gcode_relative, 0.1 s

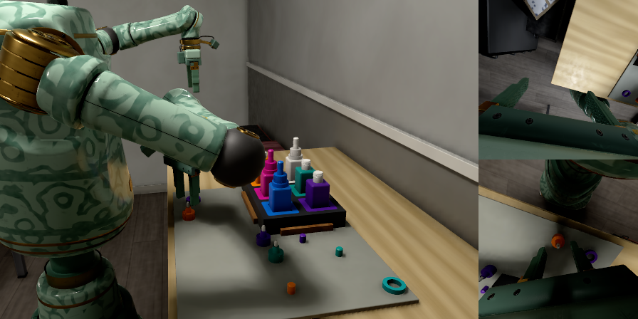R 276 -18 67, 0 1 -100, -48 88 1, 46. L 367 458 254, 1 0 -100, 0 -100 0, 110. Base. Camera 196 -868 449, 22 92 -33, 97 -24 -2

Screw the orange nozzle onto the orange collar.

T1 G91 G1 X0.2 Y-0.3 Z-11.4
